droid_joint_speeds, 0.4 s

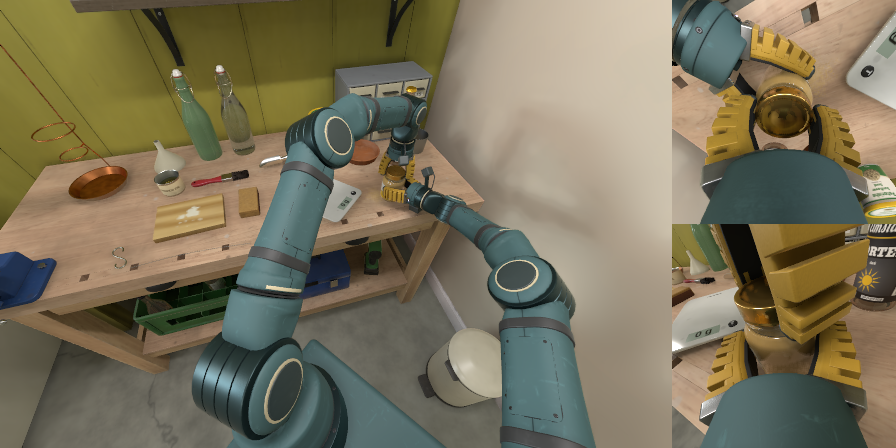R joints -11 90 23 44 60 39 59, 700 283 51, 18 97 -17, 98 -18 0, 63. L joints 15 55 18 55 -37 73 -152, 702 290 101, 0 0 -100, -36 93 0, 55. Torso joints 103. Camera 71 46 616, 52 39 -76, 60 -80 0

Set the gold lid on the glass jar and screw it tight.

[0.00, 0.00, 0.00, -0.01, 0.00, 0.00, 0.00, 0.39, 0.01, 0.01, 0.01, 0.01, -0.02, -0.02, -0.09, 0.53, 0.000]
